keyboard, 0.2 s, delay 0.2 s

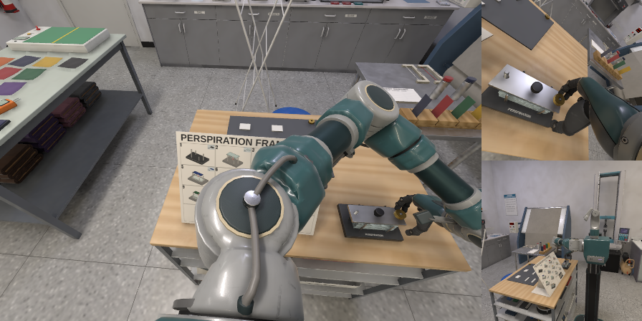R 476 560 241, 1 100 0, 21 0 98, 56, tips 14 12 124, 25 85 126, 6 82 125, -10 41 66, -22 39 59. Base. Head -86 50. Camera 640, 0 77 64, 100 0 0

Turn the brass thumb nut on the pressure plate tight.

> a2 s12 x4 index 0 -1 0 middle 0 1 0
